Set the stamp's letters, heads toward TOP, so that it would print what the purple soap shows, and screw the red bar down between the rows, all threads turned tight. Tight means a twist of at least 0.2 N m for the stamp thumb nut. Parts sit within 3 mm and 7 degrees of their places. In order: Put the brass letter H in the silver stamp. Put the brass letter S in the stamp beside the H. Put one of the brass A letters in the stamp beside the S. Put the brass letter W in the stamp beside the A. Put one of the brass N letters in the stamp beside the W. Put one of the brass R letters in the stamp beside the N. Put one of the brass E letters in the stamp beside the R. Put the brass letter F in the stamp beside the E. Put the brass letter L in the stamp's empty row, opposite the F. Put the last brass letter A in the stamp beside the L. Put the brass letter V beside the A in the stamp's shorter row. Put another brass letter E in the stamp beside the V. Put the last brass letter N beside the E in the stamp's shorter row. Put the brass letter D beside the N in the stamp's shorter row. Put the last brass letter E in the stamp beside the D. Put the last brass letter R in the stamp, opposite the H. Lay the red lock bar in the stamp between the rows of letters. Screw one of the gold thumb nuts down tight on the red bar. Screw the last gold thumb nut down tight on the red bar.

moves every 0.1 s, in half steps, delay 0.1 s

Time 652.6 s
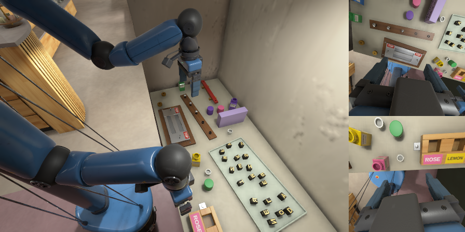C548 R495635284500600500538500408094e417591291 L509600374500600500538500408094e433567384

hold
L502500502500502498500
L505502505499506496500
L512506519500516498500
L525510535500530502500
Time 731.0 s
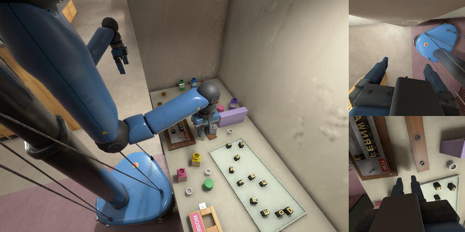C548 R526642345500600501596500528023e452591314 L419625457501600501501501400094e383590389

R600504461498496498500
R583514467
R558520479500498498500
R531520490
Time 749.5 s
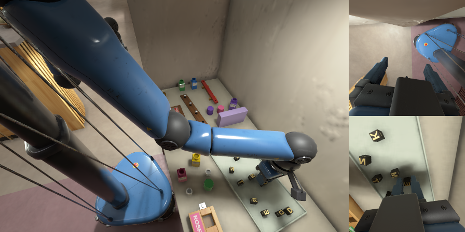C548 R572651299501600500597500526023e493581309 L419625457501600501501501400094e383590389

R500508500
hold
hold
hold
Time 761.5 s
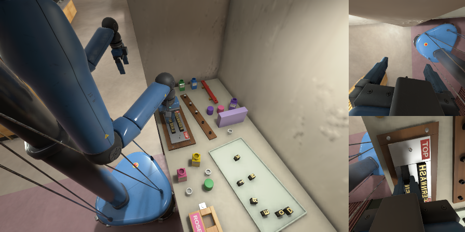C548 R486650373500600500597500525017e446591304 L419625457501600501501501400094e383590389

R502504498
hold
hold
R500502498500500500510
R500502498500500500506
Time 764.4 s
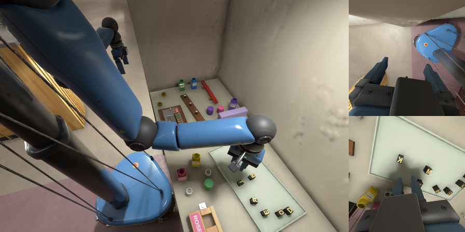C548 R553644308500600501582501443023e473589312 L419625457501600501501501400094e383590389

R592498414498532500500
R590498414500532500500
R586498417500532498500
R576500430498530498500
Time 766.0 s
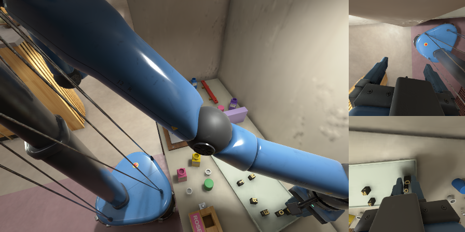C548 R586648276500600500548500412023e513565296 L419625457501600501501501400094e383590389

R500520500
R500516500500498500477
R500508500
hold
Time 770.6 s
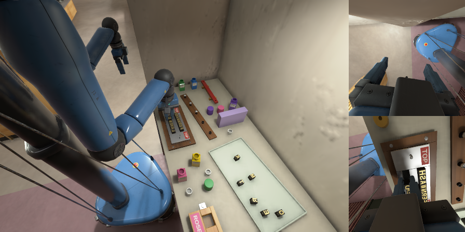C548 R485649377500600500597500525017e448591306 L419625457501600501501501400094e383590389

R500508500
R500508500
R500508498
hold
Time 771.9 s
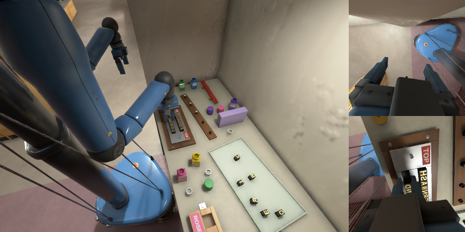C548 R485650376500600500597500525023e448591306 L419625457501600501501501400094e383590389

R509448489
R523448471
R540458451
R557474428
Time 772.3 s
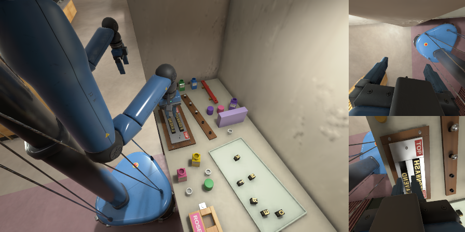C548 R489640372500600500597500525023e447591305 L419625457501600501501501400094e383590389

R570490413
R575498406
R578500403
R578502401
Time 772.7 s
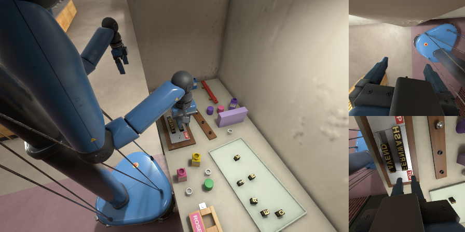C548 R504638353500600500597500525023e441590305 L419625457501600501501501400094e383590389

R578502401
R580500401
R580500401
R580500401
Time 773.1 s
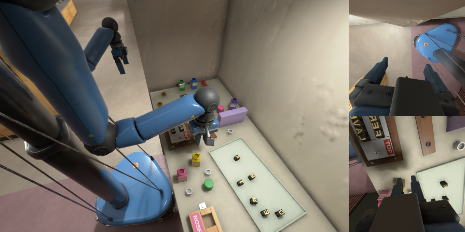C548 R521638331500600501597500525023e443591311 L419625457501600501501501400094e383590389

R580500401
R580500401
R580500401
R580500401
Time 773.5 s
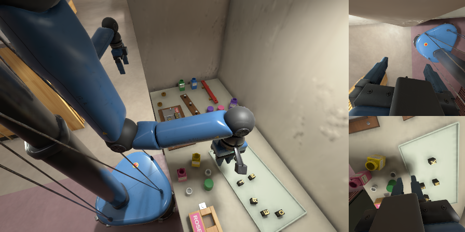C548 R538638310500600501597500525023e457591313 L419625457501600501501501400094e383590389

R580500401
R580506403
R577514406
R564530419
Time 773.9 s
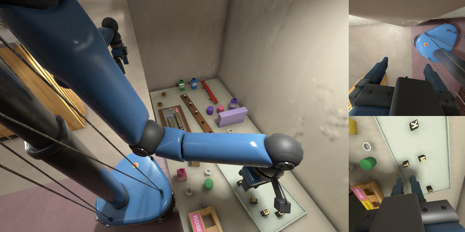C548 R555639288500600500597500525023e476588308 L419625457501600501501501400094e383590389

R551542437
R533536461
R518520482
R507510495
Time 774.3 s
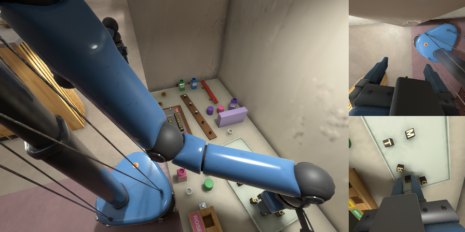C548 R565646276500600500597500525023e488583302 L419625457501600501501501400094e383590389

R500502500500500500500
hold
R500500500
hold
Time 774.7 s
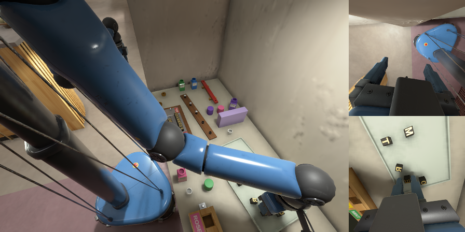C548 R565647276500600500597500525023e489582301 L419625457501600501501501400094e383590389

hold
R500506500
R500512500
R500516500
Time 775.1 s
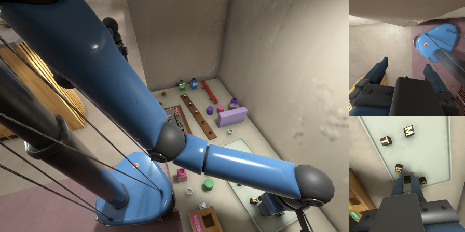C548 R565648276500600500597500525023e489582301 L419625457501600501501501400094e383590389

R498520500
R500520500
R500516500500502500477
hold
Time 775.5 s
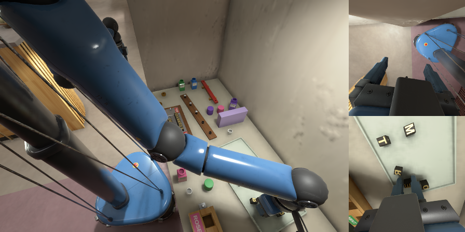C548 R565652276500600500597500524023e490582301 L419625457501600501501501400094e383590389

hold
hold
R500500500
hold
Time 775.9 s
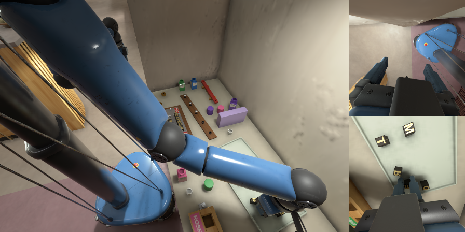C548 R565653276500600500597500524017e490582301 L419625457501600501501501400094e383590389

hold
R500492500
R500482500
R500462500
R496446502
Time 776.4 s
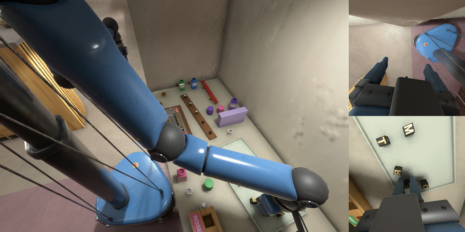C548 R565651276500600500597500524017e490582301 L419625457501600501501501400094e383590389

R486452516
R472470534
R453486560
R438496582
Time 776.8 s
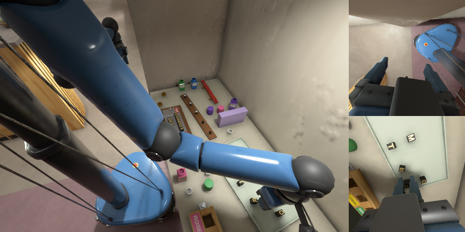C548 R562642280500600500597500524017e485584303 L419625457501600501501501400094e383590389

R425500596
R420500603
R418500603
R420500603500498502500
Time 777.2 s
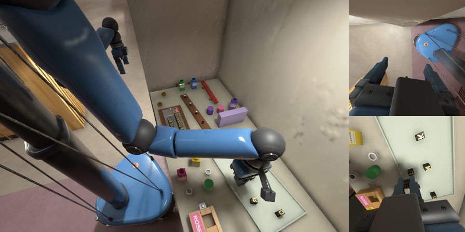C548 R547641300500600500597500524017e468590311 L419625457501600501501501400094e383590389

R420500603
R420502603
R420502603502500500500
R421500605
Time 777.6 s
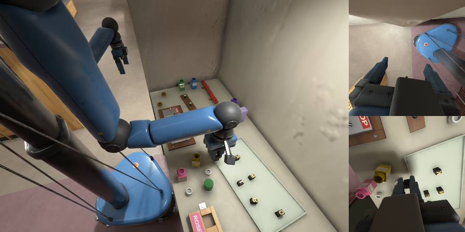C548 R529641322500600499597500525017e450591313 L419625457501600501501501400094e383590389

R421500605
R421502605
R421502605
R421500605
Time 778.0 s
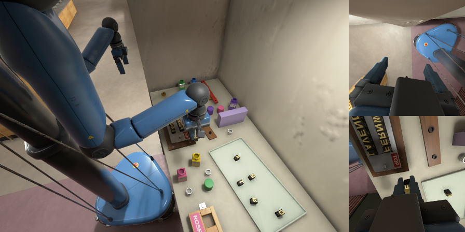C548 R512641345501600499597500525017e441591308 L419625457501600501501501400094e383590389

R421500605
R423502605
R429502596
R440504582
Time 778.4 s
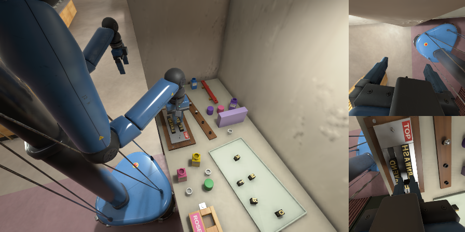C548 R494641368501600499597500525017e445591305 L419625457501600501501501400094e383590389

R459518558
R476530533
R492530513
R499522504
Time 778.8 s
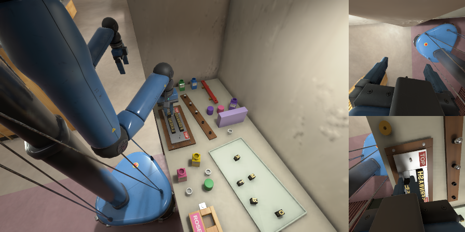C548 R484645381500600499597500525017e449591309 L419625457501600501501501400094e383590389

R500512500
R500504500
hold
hold
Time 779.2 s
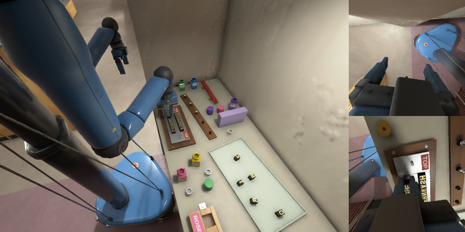C548 R484648381500600500597500525017e449591309 L419625457501600501501501400094e383590389

R500500500
R501502496
R501506494
R499508496
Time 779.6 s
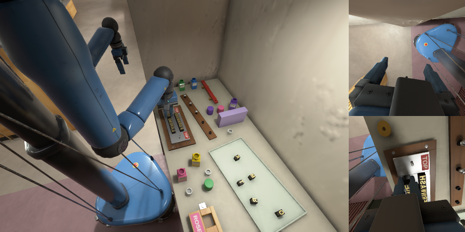C548 R484648381500600500597500525017e449591309 L419625457501600501501501400094e383590389

R500508498
R500508500
R500508498
R502506498
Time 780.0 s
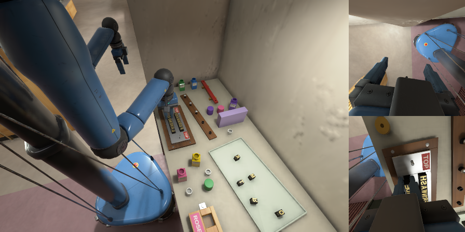C548 R484650380500600500597500525017e449591308 L419625457501600501501501400094e383590389

R502504498
hold
hold
R500502500500498500510
R500502500500498500506
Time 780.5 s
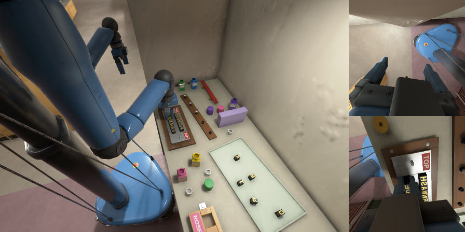C548 R485651380500600500597500525017e449591308 L419625457501600501501501400094e383590389

R500502500500500500500
hold
hold
hold
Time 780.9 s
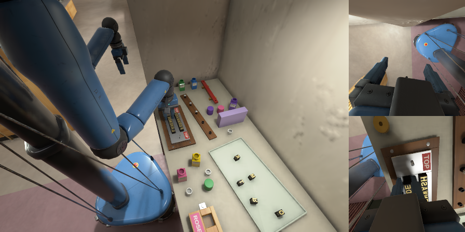C548 R485651380500600500597500525023e449591308 L419625457501600501501501400094e383590389

R500494500
R500488500
R501472496
R505450491500502500500
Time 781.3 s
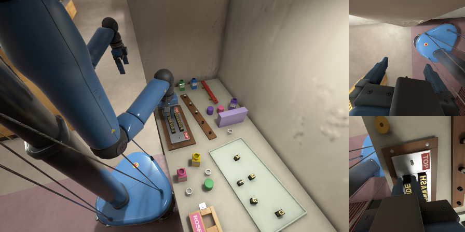C548 R485649380500600500597500525023e449591308 L419625457501600501501501400094e383590389

R519444475500504500500
R536454451500508500500
R555470426500510500500
R569486409498510500500
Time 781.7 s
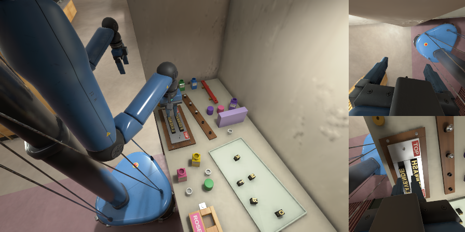C548 R491639372500600501598500521023e447591306 L419625457501600501501501400094e383590389

R578496397498510500500
R579500393500512500500
R581500393500512498500
R581500395498512498500
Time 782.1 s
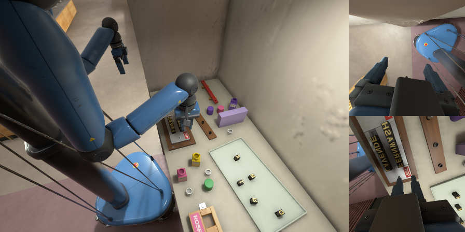C548 R507637350499600501599501513023e441590306 L419625457501600501501501400094e383590389

R581502395498512498500
R581502393498510498500
R583500393498510498500
R583500393498512498500
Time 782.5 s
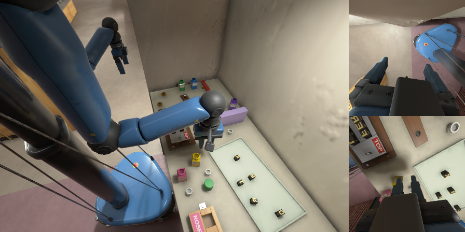C548 R525638327500600501600500505023e445591312 L419625457501600501501501400094e383590389

R581500393498512500500
R581500393496510501500
R581502393496510499500
R581506393498512498500
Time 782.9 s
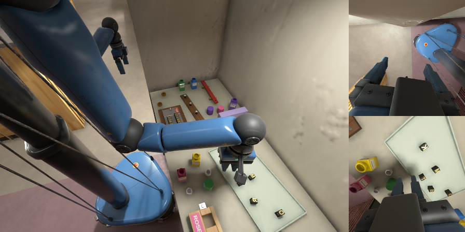C548 R542638303499600500600501496023e461591313 L419625457501600501501501400094e383590389

R574520402500512500500
R564538417498510500500
R547542442498508498500
R526530466
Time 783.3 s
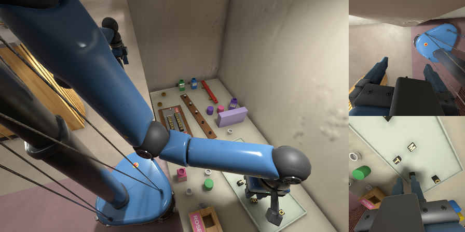C548 R557644284499600500599501488023e479587306 L419625457501600501501501400094e383590389

R512516486498502498500
R503506496
hold
R500500500
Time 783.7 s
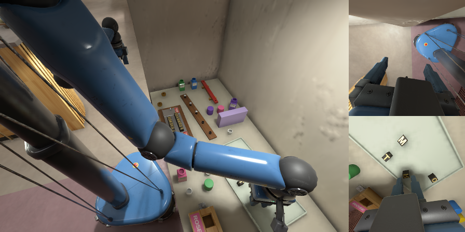C548 R559647281500600500599500487023e483585304 L419625457501600501501501400094e383590389

hold
R500504500
R500508500502502500500
R498514500
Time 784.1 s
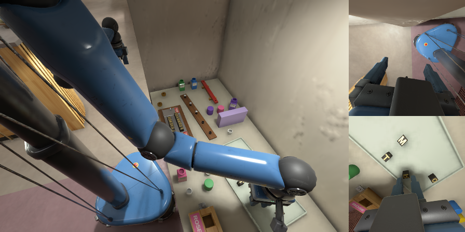C548 R559648281500600500599500486023e483585304 L419625457501600501501501400094e383590389

R500520500
R500520500
R500516500
R500512500500500500477
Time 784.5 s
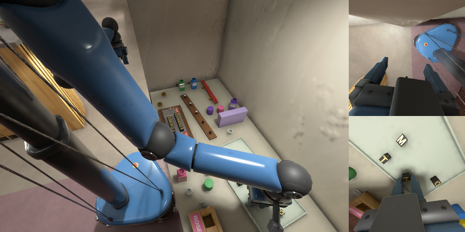C548 R559652281500600500599500486023e483585304 L419625457501600501501501400094e383590389

hold
hold
hold
hold
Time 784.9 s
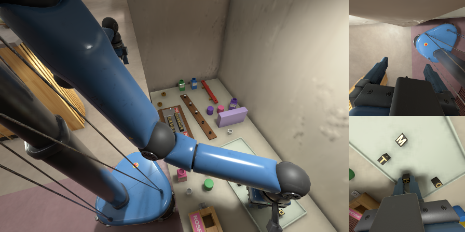C548 R559653281500600500599500486017e483585304 L419625457501600501501501400094e383590389

hold
R500496500
R500488500
R498474500
R498454502500502500500
R493448511500514500500
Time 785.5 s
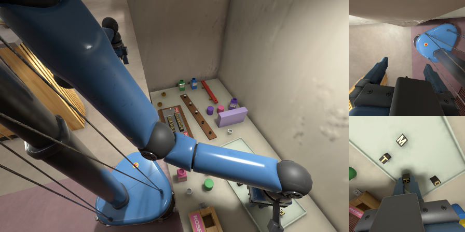C548 R559650281500600500599500486017e483585304 L419625457501600501501501400094e383590389

R481458525500530500500
R464476547500546500500
R447490571500560502500
R435498589500570502500
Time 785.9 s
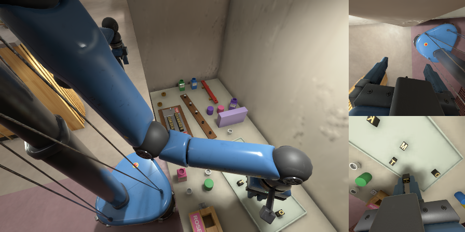C548 R555641286501600500594499465017e477587307 L419625457501600501501501400094e383590389

R428500598500572500500
R424500602500572500500
R424500602502572500500
R424500602502572500500
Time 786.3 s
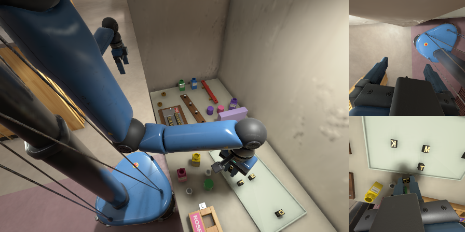C548 R540641307500600499562499422017e460591313 L419625457501600501501501400094e383590389

R424500602502574502500
R424502602502574502500
R426502602502572500500
R426500602502572500500
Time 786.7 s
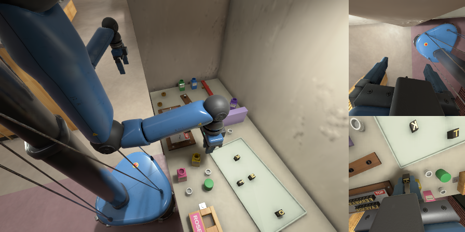C548 R523641330500600499512499401017e446591312 L419625457501600501501501400094e383590389

R426500600502570500500
R428500600502570500500
R430502600502570502500
R430502600502570502500
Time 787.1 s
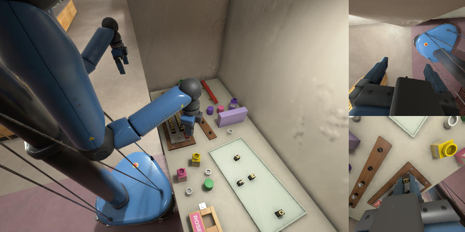C548 R507641352501600499459499409017e442590306 L419625457501600501501501400094e383590389

R430500600502570500500
R432500597502568500500
R439502588502568502500
R449506573502564502500
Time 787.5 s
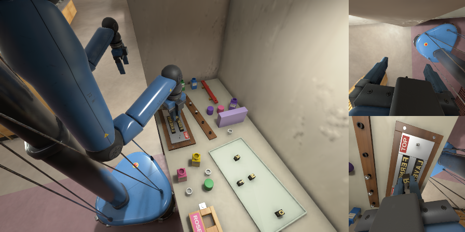C548 R492641373501600499419500441017e447591307 L419625457501600501501501400094e383590389

R466520549502546500500
R483532526502528500500
R495530509
R498520502
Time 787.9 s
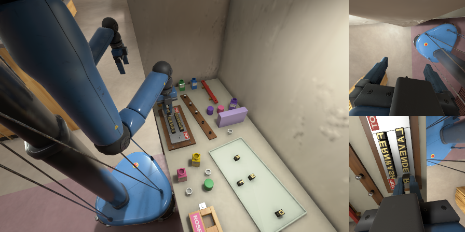C548 R484645384500600500404500474017e451591311 L419625457501600501501501400094e383590389

hold
R500502500500500500500
hold
hold
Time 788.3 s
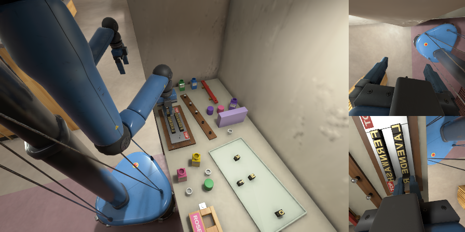C548 R484648384500600500403500475017e451591311 L419625457501600501501501400094e383590389

hold
R501502496
R503504492
R501506494
